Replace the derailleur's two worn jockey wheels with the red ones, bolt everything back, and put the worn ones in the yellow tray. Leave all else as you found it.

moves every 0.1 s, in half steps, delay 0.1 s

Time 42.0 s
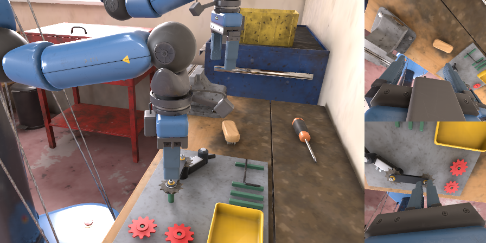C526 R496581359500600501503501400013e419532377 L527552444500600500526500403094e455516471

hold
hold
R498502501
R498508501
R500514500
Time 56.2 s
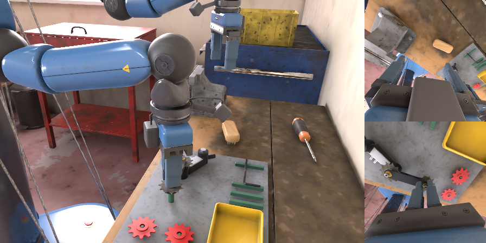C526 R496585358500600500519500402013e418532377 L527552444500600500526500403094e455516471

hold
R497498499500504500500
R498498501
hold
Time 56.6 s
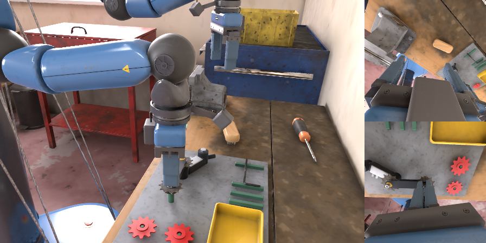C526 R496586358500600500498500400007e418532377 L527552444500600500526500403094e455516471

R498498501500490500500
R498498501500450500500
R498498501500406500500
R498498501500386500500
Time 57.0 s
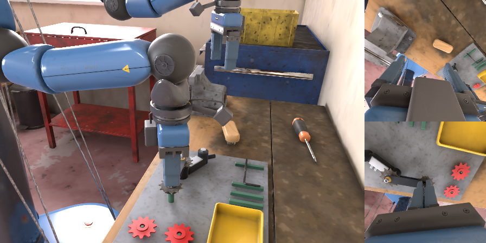C526 R496586358500600500524500403007e418532377 L527552444500600500526500403094e455516471

R498498501500382500500
R500498500500382500500
R500498500500382500500
R500498500500382500500
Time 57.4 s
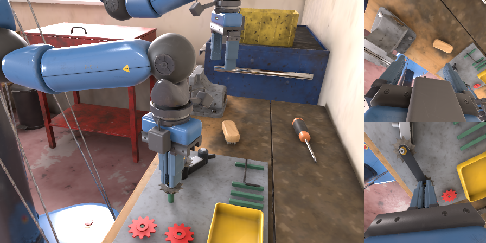C526 R496586358500600500590500457007e418532377 L527552444500600500526500403094e455516471

R500498500500380500500
R500498500500382500500
R500498500500382500500
R500498500500380500500
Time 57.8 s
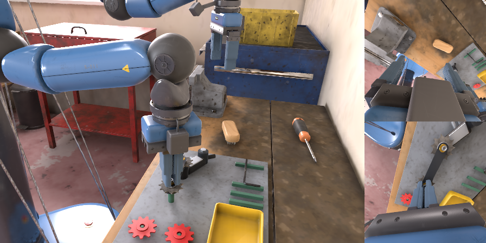C526 R496586358500600500590500544007e418532377 L527552444500600500526500403094e455516471

R500498500500380500500
R500498500500382500500
R500498500500382500500
R500498500500382500500
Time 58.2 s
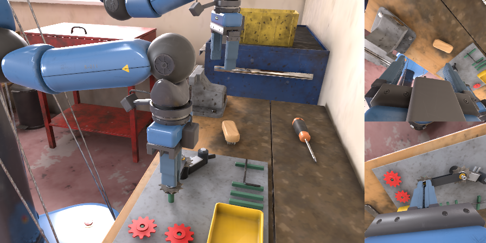C526 R496585358500600500521500598007e418532377 L527552444500600500526500403094e455516471

R500498500500382500500
R500498500500382500500
R500498500500382500500
R500498500500380500500
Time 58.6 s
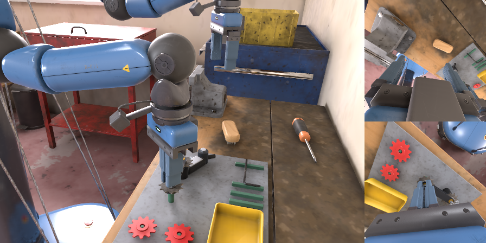C526 R496585358500600500437500578007e418532377 L527552444500600500526500403094e455516471

R501498502500380500500
R501498502500382500500
R500498500500382500500
R500498500500382500500
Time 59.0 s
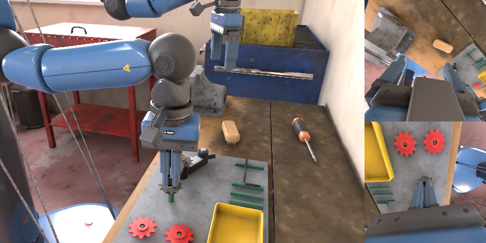C526 R496585358500600500400500499007e418532377 L527552444500600500526500403094e455516471

R498498501500382500500
R498498501500382500500
R498498501501388502510
R498498501501430502506
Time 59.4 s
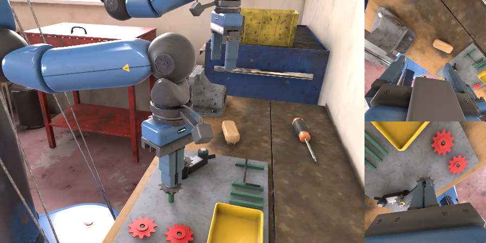C526 R496585358500600499437500422007e418532378 L527552444500600500526500403094e455516471

hold
R498498501502496499500
hold
R500500500
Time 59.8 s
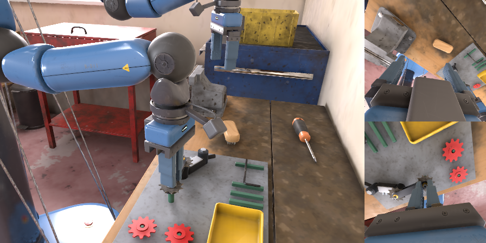C526 R496585358500600500455500411013e418532377 L527552444500600500526500403094e455516471

hold
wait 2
R500500500498550501500
R500500500498600501500
R498500501500618500500
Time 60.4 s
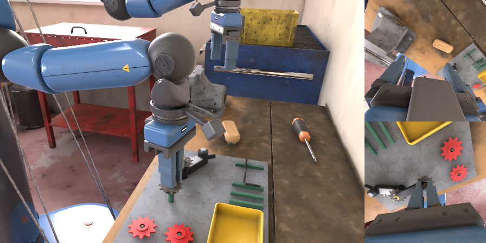C526 R496585358500600500442500418013e418532377 L527552444500600500526500403094e455516471

R498500501500618500500
R500498500500618500500
R500498500500618500500
R500500500500618500500
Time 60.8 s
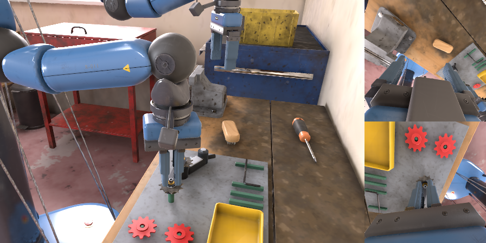C526 R496585358500600500400500493013e418532377 L527552444500600500526500403094e455516471

R500500500500620500500
R500500500500620500500
R500500500500618500500
R498500501500618500500
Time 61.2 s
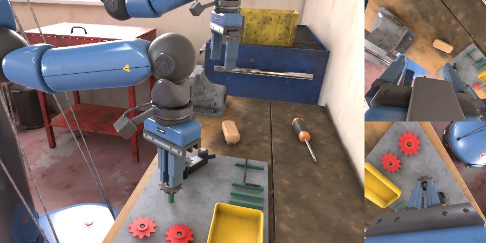C526 R496585358500600500433500574013e418532377 L527552444500600500526500403094e455516471

R498500501500618500500
R500498500500618500500
R500498500500618500500
R500500500500618500500
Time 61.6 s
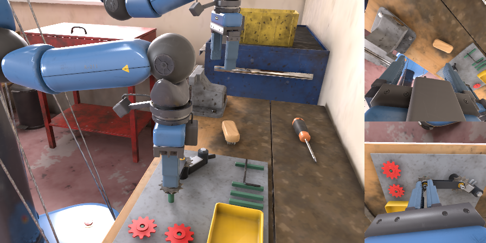C526 R496585358500600500516500599013e418532377 L527552444500600500526500403094e455516471

R500500500500620500500
R500500500500620500500
R500500500500618500500
R500500500500618500500
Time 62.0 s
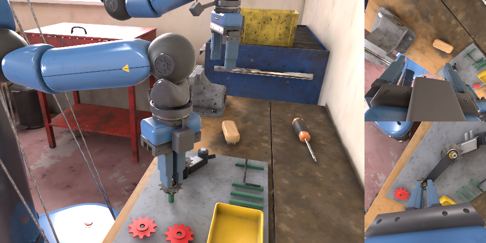C526 R496585358500600500587500549013e418532377 L527552444500600500526500403094e455516471

R500498500500618500500
R500498500500618500500
R500500500500618500500
R498500501500620500500
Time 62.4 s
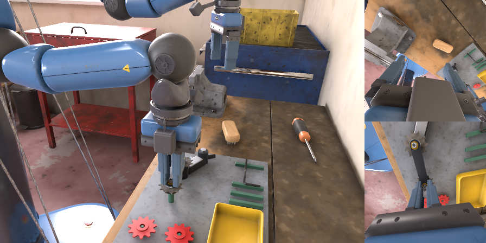C526 R496585358500600500593500463013e418532377 L527552444500600500526500403094e455516471

R498500501500620500500
R499500498500618500500
R499500498500610500487
R500498500500568500500
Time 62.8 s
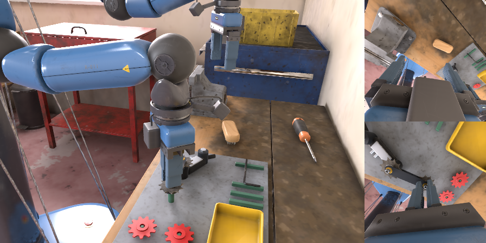C526 R496586358500600500529500404013e418532377 L527552444500600500526500403094e455516471

R500500500500524500500
R500500500
hold
hold
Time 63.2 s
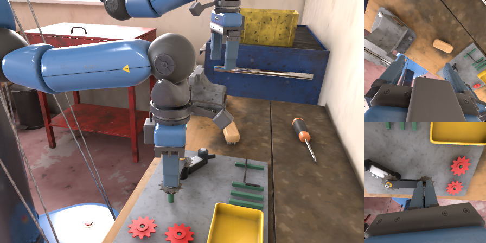C526 R496585358500600500498500400007e418532377 L527552444500600500526500403094e455516471

R500500500500492500500
R500500500500450500500
R500500500500406500500
R500500500500386500500
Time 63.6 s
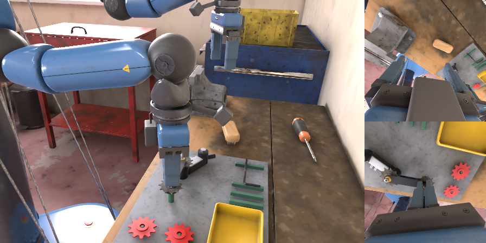C526 R496585358500600500524500403007e418532377 L527552444500600500526500403094e455516471

R500500500500382500500
R500500500500382500500
R500500500500382500500
R500500500500382500500
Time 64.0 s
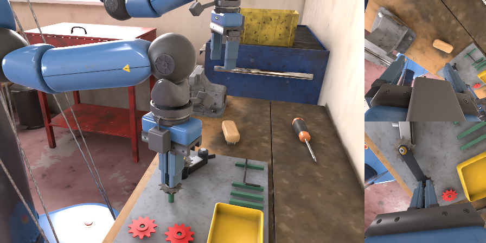C526 R496585358500600500590500457007e418532377 L527552444500600500526500403094e455516471

R500500500500380500500
R500500500502380499500
R500500500502382499500
R500500500500382500500
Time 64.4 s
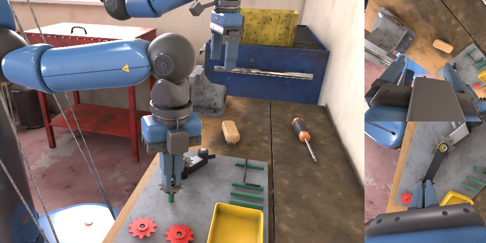C526 R496585358500600500590500545007e418532377 L527552444500600500526500403094e455516471

R500500500500382500500
R500500500500382500500
R500500500500382500500
R500500500500382500500
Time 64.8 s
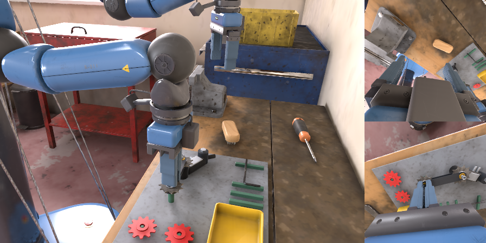C526 R496585358500600500521500598007e418532377 L527552444500600500526500403094e455516471

R500500500500382500500
R500500500500380500500
R500500500500380500500
R500500500500382500500
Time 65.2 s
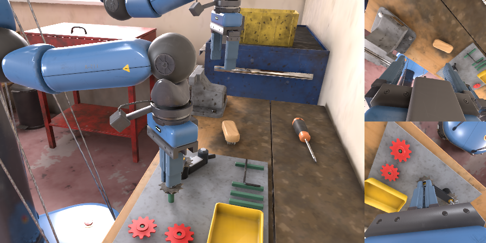C526 R496585358500600500437500577007e418532377 L527552444500600500526500403094e455516471

R500500500500382500500
R500500500500382500500
R500500500500382500500
R500500500500382500500
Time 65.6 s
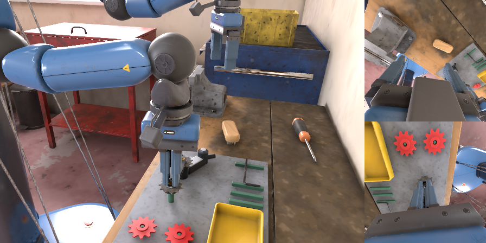C526 R496585358500600500400500499007e418532377 L527552444500600500526500403094e455516471

R500500500500382500500
R500500500500380500500
R500500500500388500510
R500500500500432500506
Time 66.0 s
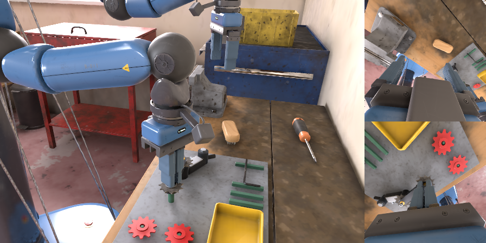C526 R496585358500600500438500422007e418532377 L527552444500600500526500403094e455516471

R500500500500476500500
hold
hold
hold
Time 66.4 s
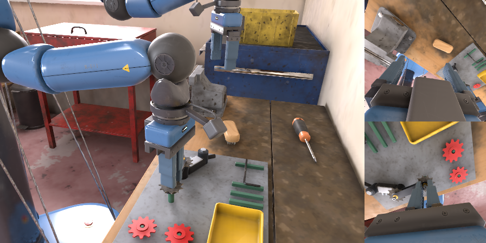C526 R496585358500600500455500411013e418532377 L527552444500600500526500403094e455516471

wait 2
R498498501500550500500
R498500501500600500500
R500500500500616500500
R500500500500618500500
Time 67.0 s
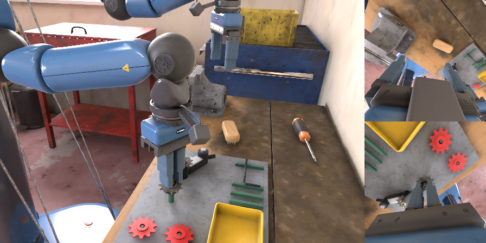C526 R496585358500600500419500442013e418532377 L527552444500600500526500403094e455516471

R500500500500618500500
R500500500500618500500
R500498500500618500500
R500498500500618500500
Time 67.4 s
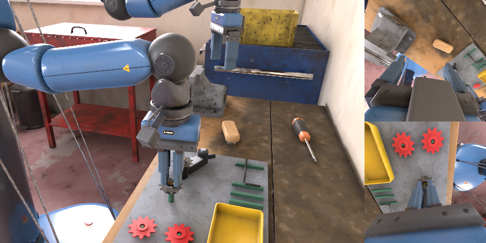C526 R496585358500600500404500527013e418532377 L527552444500600500526500403094e455516471

R500500500500620500500
R498500501500620500500
R498500501500618500500
R500500500500618500500
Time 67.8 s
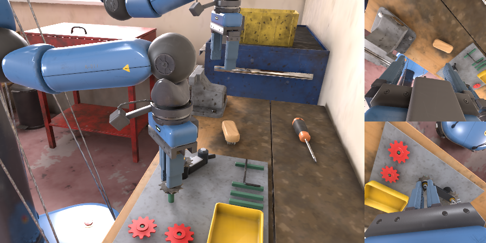C526 R496585358500600500461500592013e418532377 L527552444500600500526500403094e455516471

R500500500500618500500
R500498500500618500500
R500500500500618500500
R500500500500620500500
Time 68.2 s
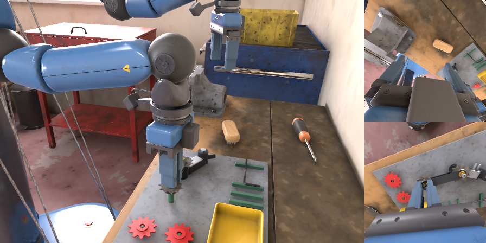C526 R496585358500600500547500588013e418532377 L527552444500600500526500403094e455516471

R500500500500620500500
R500498500500618500500
R500500500500618500500
R498500501500618500500
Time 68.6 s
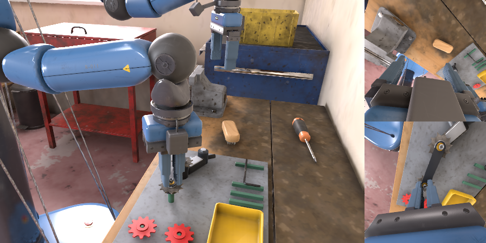C526 R496585358500600500598500518013e419532377 L527552444500600500526500403094e455516471

R498500501500618500500
R500498500500618500500
R500500500500620500500
R500500500500620500500
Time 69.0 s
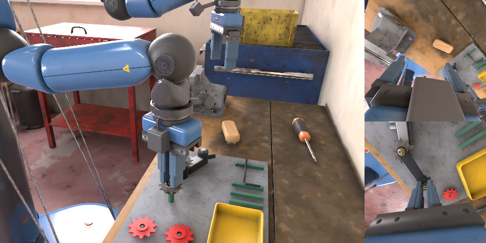C526 R496585358500600500575500434013e418532377 L527552444500600500526500403094e455516471

R499500498498618501500
R499498498498610501487
R498500501499568498500
R498500501499524498500
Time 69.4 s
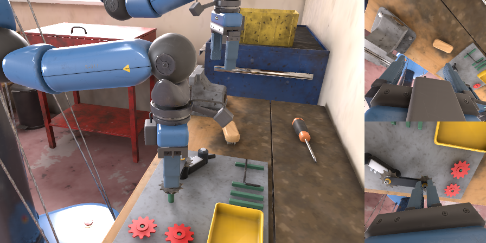C526 R496585358500600500503500400013e419532377 L527552444500600500526500403094e455516471

R500500500500504500500
hold
hold
R500498500500492500500
